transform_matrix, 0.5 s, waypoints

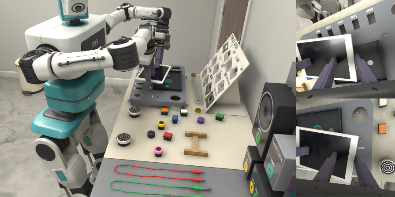R 332 178 134, 0 31 -95, -1 -95 -31, 50. L 330 332 136, 1 -30 -95, -1 95 -30, 49. Base. Camera 638 -930 720, -23 82 -52, 96 29 2
right matrix: 1.000 -0.007 0.005 0.332 -0.008 -0.952 0.305 0.178 0.003 -0.305 -0.952 0.134; gripper: 0.050
left matrix: -1.000 -0.005 0.006 0.330 -0.007 0.955 -0.297 0.332 -0.004 -0.297 -0.955 0.136; gripper: 0.049
base: 0.000 0.000 0.000

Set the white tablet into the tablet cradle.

right matrix: 1.000 -0.003 0.004 0.329 -0.004 -0.938 0.346 0.192 0.002 -0.346 -0.938 0.137; gripper: 0.046
left matrix: -1.000 0.002 0.006 0.329 -0.001 0.940 -0.342 0.320 -0.006 -0.342 -0.940 0.138; gripper: 0.046
base: 0.000 0.000 0.065
